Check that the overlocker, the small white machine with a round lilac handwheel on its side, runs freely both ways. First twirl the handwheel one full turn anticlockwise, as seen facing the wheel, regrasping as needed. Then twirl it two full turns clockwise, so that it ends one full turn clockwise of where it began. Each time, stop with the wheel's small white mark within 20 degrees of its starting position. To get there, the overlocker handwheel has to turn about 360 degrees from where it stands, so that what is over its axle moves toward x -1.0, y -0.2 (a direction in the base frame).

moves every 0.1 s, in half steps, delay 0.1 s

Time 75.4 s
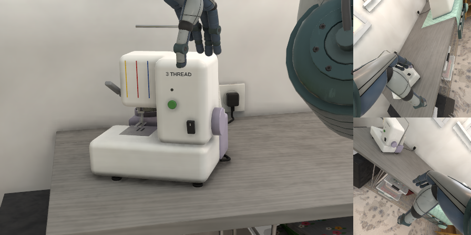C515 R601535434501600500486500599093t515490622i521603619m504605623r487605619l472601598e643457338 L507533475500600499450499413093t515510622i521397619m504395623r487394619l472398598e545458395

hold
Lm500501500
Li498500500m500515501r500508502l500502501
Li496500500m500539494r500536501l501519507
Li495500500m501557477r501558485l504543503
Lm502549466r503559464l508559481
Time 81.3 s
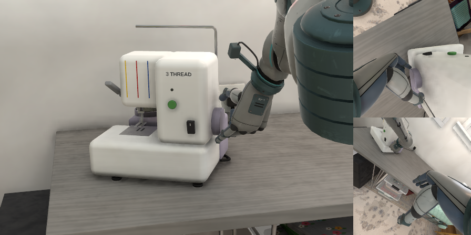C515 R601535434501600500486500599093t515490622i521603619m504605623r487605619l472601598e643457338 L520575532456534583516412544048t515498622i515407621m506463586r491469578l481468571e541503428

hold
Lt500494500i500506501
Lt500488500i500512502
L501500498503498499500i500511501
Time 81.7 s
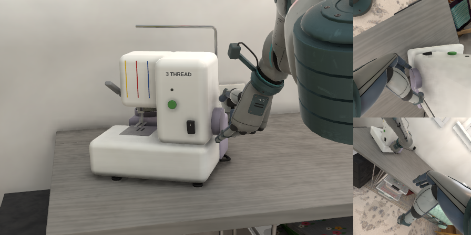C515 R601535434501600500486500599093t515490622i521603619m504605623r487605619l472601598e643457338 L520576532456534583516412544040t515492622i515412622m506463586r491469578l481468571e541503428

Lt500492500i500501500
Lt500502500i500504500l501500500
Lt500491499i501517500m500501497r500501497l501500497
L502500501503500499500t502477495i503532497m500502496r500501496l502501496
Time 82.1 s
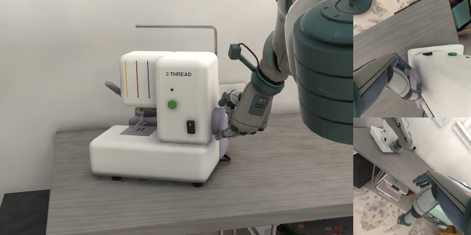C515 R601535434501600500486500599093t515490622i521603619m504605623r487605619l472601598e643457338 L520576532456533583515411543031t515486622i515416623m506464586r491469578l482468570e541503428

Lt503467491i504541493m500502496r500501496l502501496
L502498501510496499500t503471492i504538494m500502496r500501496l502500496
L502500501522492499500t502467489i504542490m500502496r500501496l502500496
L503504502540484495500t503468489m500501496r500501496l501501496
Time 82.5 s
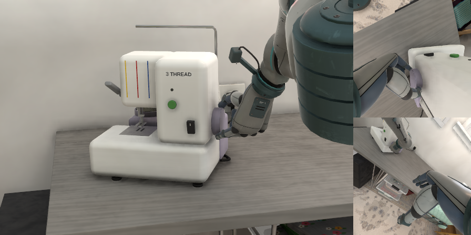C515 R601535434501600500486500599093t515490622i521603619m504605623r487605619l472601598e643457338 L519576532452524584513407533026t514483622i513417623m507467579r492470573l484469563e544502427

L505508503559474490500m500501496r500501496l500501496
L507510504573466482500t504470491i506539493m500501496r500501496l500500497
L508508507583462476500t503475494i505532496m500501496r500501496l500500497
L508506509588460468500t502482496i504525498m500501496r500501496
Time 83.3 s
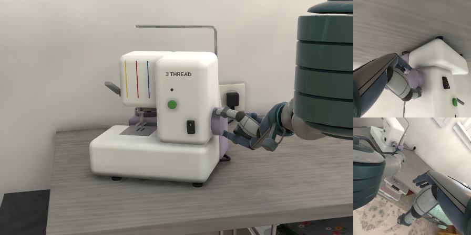C515 R600535434501600500486500599093t515490622i521603619m504605623r487605619l472601598e643457338 L520577533412479543481432429027t517485622i516418623m507468571r492472565l483469557e570533418

L504492505582478441500
L502490501581486436500t498486498i501519499r500499498
L501488498581492436500e505546480
L499488495582498434500t499485497
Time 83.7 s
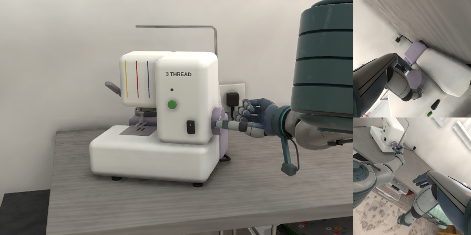C515 R601535434501600500486500599093t515490622i521603619m504605623r487605619l472601598e643457338 L521577534404507526474505404028t515486622i516417623m507467570r492471564l483469556e569543416

L495488493582504434500t500482496i501523498
L492490491583512437500t501480495i502526497
L491492488581518440500t501478495i502527497
L489494487574520448500
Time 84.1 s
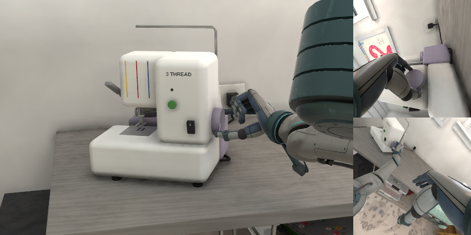C515 R601535434501600500486500599093t515490622i521603619m504605623r487605619l472601598e643457338 L521576534415528545480562424028t515485622i516418623m507467570r492471564l483469556e568557409

L489498487564520461500
L491498488547516474500
L492498491530510485500
L493498492516504493500t501480496
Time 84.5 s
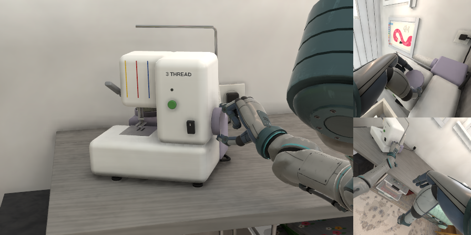C515 R601535434501600500486500599093t515490622i521603619m504605623r487605619l472601598e643457338 L521576533429526565489588453028t515485622i516417623m507467570r492471564l483469556e560566405

L492498493
L492498493500498500500
Li501526497
hold
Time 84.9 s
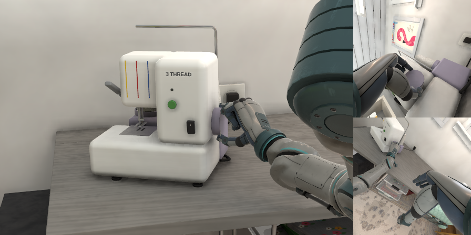C515 R601535434501600500486500599093t515490622i521603619m504605623r487605619l472601598e643457338 L521576533429525566490589455028t516485622i516418623m507467570r492471564l483469556e560566405

hold
L497498494t500484497i500520498
L501498491499496502500t500494499i500508500r500500499
L502498492490494506500t500501500i500499500r500500501
L503496495480492511500t500503500i501498500r499500500
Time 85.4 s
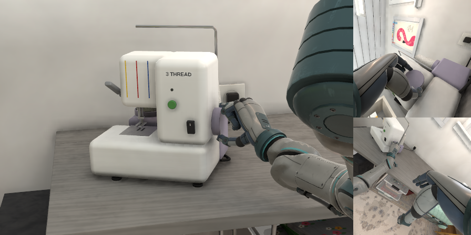C515 R600535434501600500486500599093t515490622i521603619m504605623r487605619l472601598e643457338 L521576533428525565489588454029t516485622i516416623m507467570r492471564l483469556e561566405

L503496499465486521500t500505500i501497500r500500499
L500498504449480533500t499508500i500495499m500499507r500500503l499499504
L500502507432476546500t499506500m500498509l500500508
L503504506421478556500i499499500m500498509r499499509l500500510
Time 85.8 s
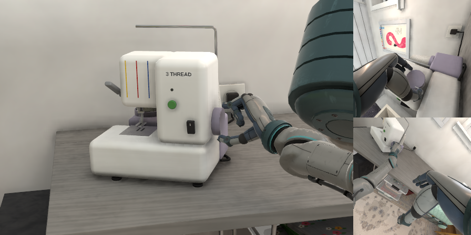C515 R601535434501600500486500599093t515490622i521603619m504605623r487605619l472601598e643457338 L521576533414526543480561423040t515493622i516411622m507466576r492471567l482468560e569557408

L509502505417484563500m500498508l500500506
L505504503418490566500m500498507l500499504
L501506503418498566500m500499506r500499503l500499502
L500506500418504566500r500499503l500499502
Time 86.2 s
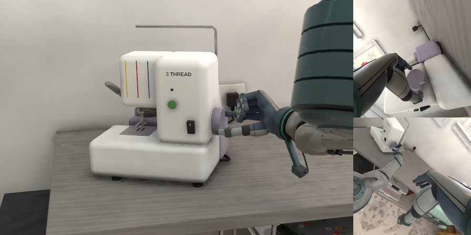C515 R601535434501600500486500599093t515490622i521603619m504605623r487605619l472601598e643457338 L522576533403501526474494404042t515494622i516411622m507464585r491470575l482468567e570543415

L498504496418512566500l500499502
L496502495417518563500r500499502l500500503
L494502494418526559500
L492498493416532553500
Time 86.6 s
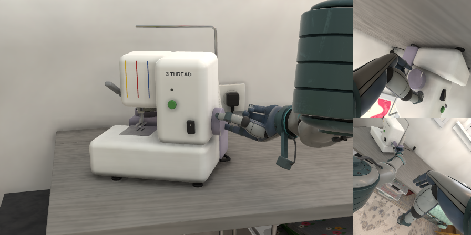C515 R601535434501600500486500599093t515490622i521603619m504605623r487605619l472601598e643457338 L522576533411479541481436426042t515494622i516411622m507464587r491469578l482468570e571533418

L491496492414536549500
L488492493410538543500
L490490494411540534500
L492486498413540526500
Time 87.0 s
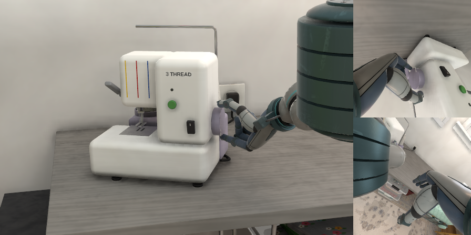C515 R601535434501600500486500599093t515490622i521603619m504605623r487605619l472601598e643457338 L520577532434489574498401484042t515494622i516411622m507464587r492469578l482468570e563509423

L495484501420536518500
L491486504430530513500
L489490503448520507500
L488494500467512502500
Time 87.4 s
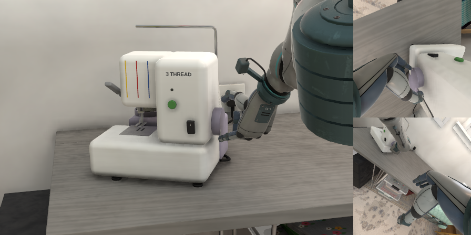C515 R601535434501600500486500599093t515490622i521603619m504605623r487605619l472601598e644457338 L521576532455530584515410540042t515494622i515411622m507464587r492469578l482468570e542502428

L491498499483506502500
hold
Li499501500
Li500501500
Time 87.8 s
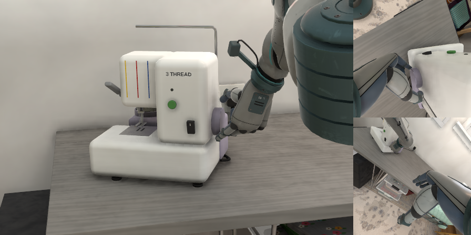C515 R601535434501600500486500599093t515490622i521603619m504605623r487605619l472601598e643457338 L520575532457536583517413546042t515494622i515411622m507464587r492469578l482468570e540504428

Lt500496500i500505501
Lt500492500i500502500
Lt501487499i501514501m500500498r500501497l501500498
L500500500503498499500t502475496i502529499m500502496r500501496l502501496
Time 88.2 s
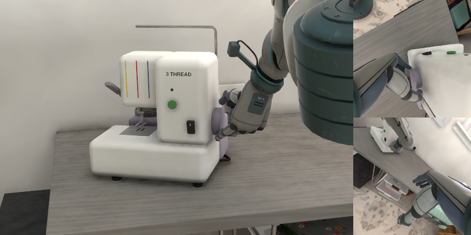C515 R601535434501600500486500599093t515490622i521603619m504605623r487605619l472601598e643457338 L520576532457536583516413546033t515486622i515413623m507464586r492469578l482468570e540504428

Lt503466491i504542494m500502496r500501496
L502498501510496499500m500502496r500501496l502501496
L502500501520492498500t503466489i504543492m500502496r500501496l501501496
L503504502539484497500m500501496r500501496l501501496
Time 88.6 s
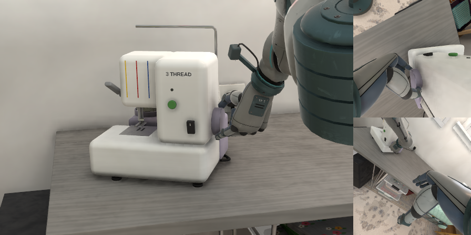C515 R601535434501600500486500599093t515490622i521603619m504605623r487605619l472601598e643457338 L520576532454530584514409540027t515483622i516416623m507467581r492470573l483469564e542502428

L505508503557476494500t504466488m500501496r500501496l501500496e580502486
L507512504574468485500m500501496r500501496l501500497e611534479
L506512506582462478500t504467488i505542492m500501496r500501496l501500497e620578472
L508508509587460469500t503469490i504541493m500501496r500501496l500500498
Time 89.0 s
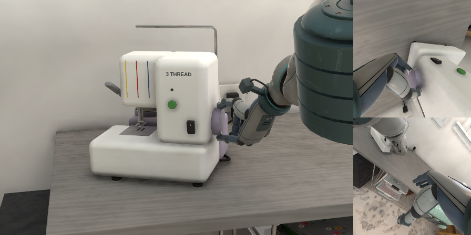C515 R601535434501600500486500599093t515490622i521603619m504605623r487605619l472601598e643457338 L520577532433490574498401484025t515483622i517417623m507468575r492472568l484470559e563510423

L509506512589460461500t503470491i503539494m500500496r500500496
L510502510589464454500t502474492i502534495l500499499
L512498511589468450500t501476493i503531496m500499498r500500497l500499499
L510494510588472444500t500477494i502529497m500499498r500500497
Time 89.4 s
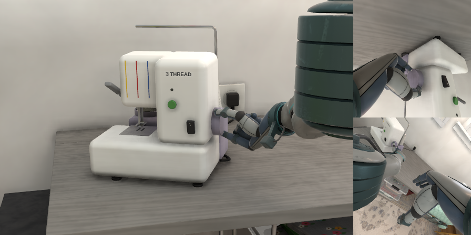C515 R600535434501600500486500599093t515490622i521603619m504605623r487605619l472601598e643457338 L520577533413478545482429431026t518484622i516418623m507468572r492472566l483469557e571533418

L509492508583476440500t499478494i501527497
L507488504583484437500t498478495i501525498r500499498
L504486500583490437500t498479495
L503486495582498434500t498478495
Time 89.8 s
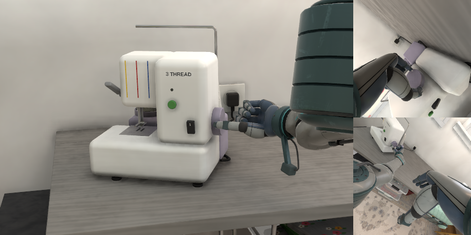C515 R600535434501600500486501599093t515490622i521603619m504605623r487605619l472601598e643457338 L521577533403502526474494404027t518485622i516418623m507467570r492471564l483469556e569543416

L501486494582504434500t499474493i502528497
L499486490584510435500t499473492i502530496
L496488486583518440500t500471492i502532496
L496490484577522447500i502533495
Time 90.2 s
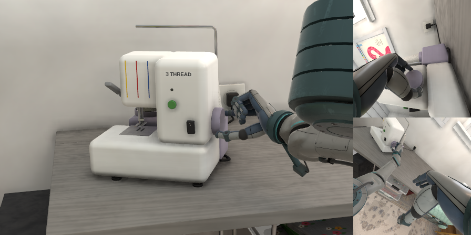C515 R601535435501600500486501599093t515490622i521603619m504605623r487605619l472601598e643457338 L521577534414527544480560423027t517485622i517417623m507467570r492471564l483469556e568556409

L494494483566520457500
L495494485549514471500
L494496487532510484500
L495496488517504494500t499474493i501531496
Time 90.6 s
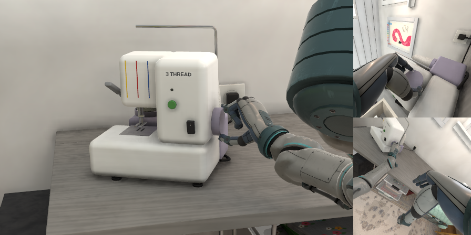C515 R601535434501600500486500599093t515490622i521603619m504605623r487605619l472601598e643457338 L522576533429526566490588454021t519478621i517419623m507467570r492471564l483469556e561565405

Lt498483495i501527497
Lt497488497i500522498m500500499
Lt497492498i500517499
Lt497495499i500514500
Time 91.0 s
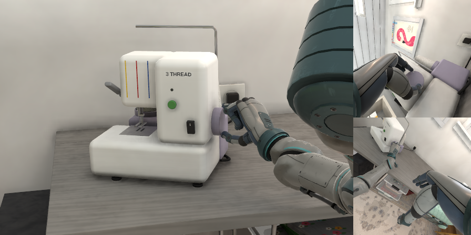C515 R601535434501600500486500599093t515490622i521603619m504605623r487605619l472601598e643457338 L523576533429526566490589455021t519479621i517418623m507467570r492471564l483469556e561566405

L493500492t499497499i500506500
L499500490t500501500i500499500m500500501r500500499
L502500489t500502500i500497500r500501500
L501500494t501505500i500495499r499500500
